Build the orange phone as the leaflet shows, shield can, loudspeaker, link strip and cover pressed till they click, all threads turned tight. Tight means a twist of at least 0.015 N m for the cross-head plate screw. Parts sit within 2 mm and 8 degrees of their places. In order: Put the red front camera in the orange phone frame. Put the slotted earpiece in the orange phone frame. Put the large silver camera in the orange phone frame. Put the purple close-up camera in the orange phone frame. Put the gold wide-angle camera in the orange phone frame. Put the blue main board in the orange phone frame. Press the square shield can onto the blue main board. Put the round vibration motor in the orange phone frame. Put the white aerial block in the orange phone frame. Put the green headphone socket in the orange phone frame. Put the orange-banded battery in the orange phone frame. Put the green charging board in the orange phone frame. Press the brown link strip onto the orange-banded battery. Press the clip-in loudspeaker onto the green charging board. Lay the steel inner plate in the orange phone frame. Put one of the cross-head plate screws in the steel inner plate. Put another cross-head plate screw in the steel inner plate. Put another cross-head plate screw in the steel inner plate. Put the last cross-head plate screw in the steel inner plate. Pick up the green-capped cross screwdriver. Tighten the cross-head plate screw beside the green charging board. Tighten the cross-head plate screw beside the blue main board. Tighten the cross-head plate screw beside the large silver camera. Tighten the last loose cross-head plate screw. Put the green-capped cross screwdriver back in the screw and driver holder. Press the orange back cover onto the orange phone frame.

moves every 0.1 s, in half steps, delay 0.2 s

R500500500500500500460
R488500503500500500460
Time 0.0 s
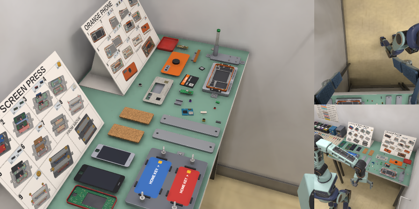C539 R652664500499600500490500401138e624574418

R469500505500500500460
R439500509500500500460
R409500510500500500460
R387502506500500500460
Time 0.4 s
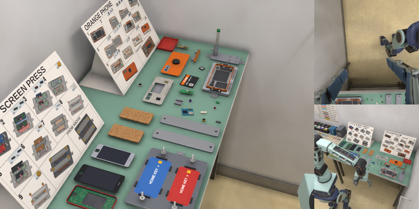C539 R647664500499600500490500401106e623574418

R378502499500500500460
R374500491500500500460
R373502483500500500461
R372504474
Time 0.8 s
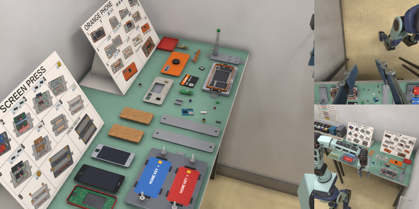C539 R622664501500600500490500401048e618573416

R378504467
R377502457
R382502449
R387506442
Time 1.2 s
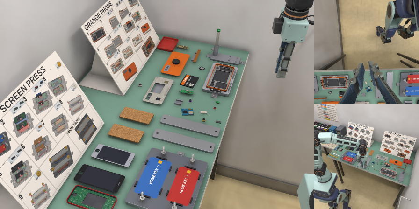C539 R594665495501600500490500401017e614572412

R391506434
R396504426
R399506417
R408508411
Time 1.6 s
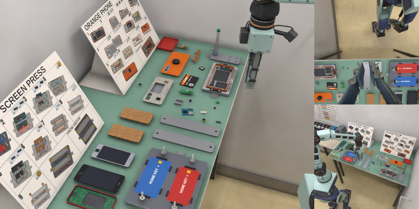C539 R569666481501600500490500401017e611572408

R414508404
R421508399
R429510391
R440512390
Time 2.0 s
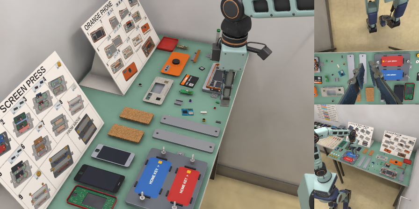C539 R548668461501600500490500401017e609571404

R448512385
R455516379
R463520376
R475524375
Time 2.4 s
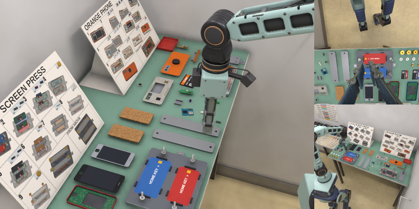C539 R535670436500600500490500401017e609571399

R487530380
R495538399
R498544430
R500534460
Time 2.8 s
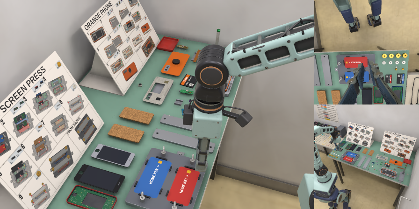C539 R530677409500600501490501401017e609571395

R499516486
hold
hold
hold
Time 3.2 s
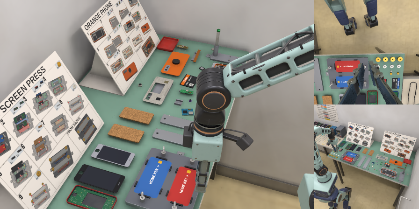C539 R530682401500600500490500401017e608571396

hold
R500498500
R500488500e502488500
R500472500e502472500
R500458500502500500500e502460498
